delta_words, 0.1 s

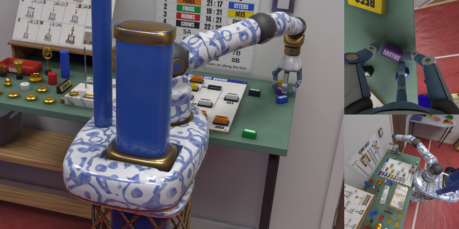R 470 738 1816, 0 100 0, 56 0 -83, 45, tips 0 -60 147, 14 8 146, -14 8 147. Base. Camera 764, 2 43 90, 100 -4 0

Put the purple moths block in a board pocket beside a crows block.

R right 0 close 3t500506500i498499499m503498499
